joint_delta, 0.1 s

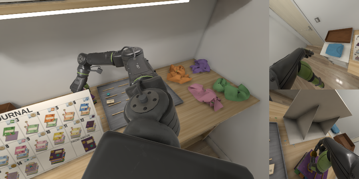R joints 67 69 -80 64 126 -75 -94, 449 -452 93, 0 0 -100, 19 98 0, 11, tips 18 28 106, 18 65 108, 6 45 63, -10 43 55, -22 42 51. L joints 126 44 -82 88 89 -98 44, 498 221 524, 0 0 -100, -100 0 0, 96, tips 15 12 123, 21 -106 124, 4 -106 125, -13 -107 122, -28 -104 102. Torso joints 452. Base. Head -75 45. Camera 44 -81 624, 18 -69 -70, -97 -26 0

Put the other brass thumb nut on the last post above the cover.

R540416476392483391375489t500505498i501494497m500499500r500500500l500500500 L501499500498501499499500 T499 B500500500
